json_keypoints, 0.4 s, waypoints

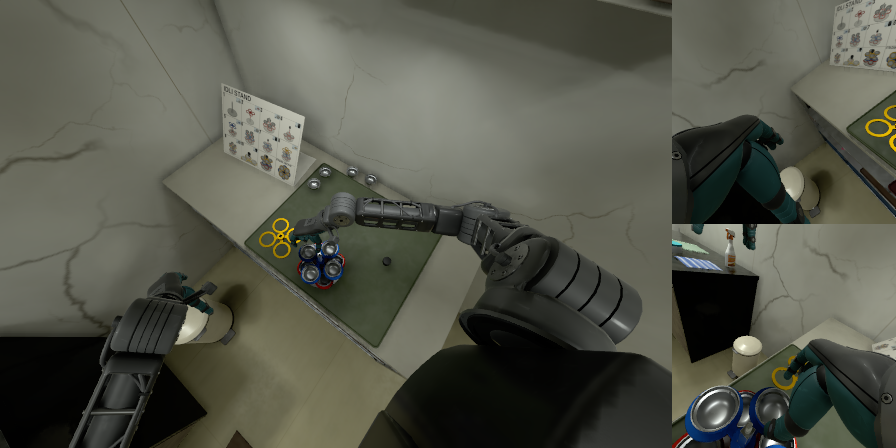R 454 -192 965, -11 23 -97, 90 44 1, 43, tips 15 7 125, 15 86 126, 6 44 75, -10 40 66. L 527 102 1107, 0 0 -100, -100 0 0, 96, tips 15 12 123, 21 -106 124, 4 -106 125, -13 -107 122. Base. Camera 201 -48 1673, 29 -35 -89, -76 -65 0
{"right": {"points": [466.7, -220.4, 1081.4, 425.8, -206.1, 965.2, 482.0, -178.8, 965.5], "thumb": [15.0, 7.2, 124.8], "index": [15.0, 85.9, 125.6], "middle": [6.3, 43.5, 74.7], "ring": [-10.2, 40.4, 66.3]}, "left": {"points": [526.7, 102.0, 1226.9, 468.7, 102.0, 1106.9, 584.7, 102.1, 1106.9], "thumb": [15.0, 12.0, 123.1], "index": [21.1, -105.6, 124.2], "middle": [4.0, -106.2, 125.3], "ring": [-12.6, -106.9, 121.5]}, "base": [0.0, 0.0, 0.000]}

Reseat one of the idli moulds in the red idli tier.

{"right": {"points": [464.7, -220.9, 1055.6, 423.5, -206.6, 939.5, 479.9, -179.2, 939.8], "thumb": [15.0, 7.1, 124.8], "middle": [6.5, 43.5, 74.4], "ring": [-10.2, 39.6, 65.8]}, "left": {"points": [526.6, 102.3, 1226.8, 468.6, 102.2, 1106.8, 584.6, 102.3, 1106.8]}, "base": [-0.2, 0.0, 0.000]}
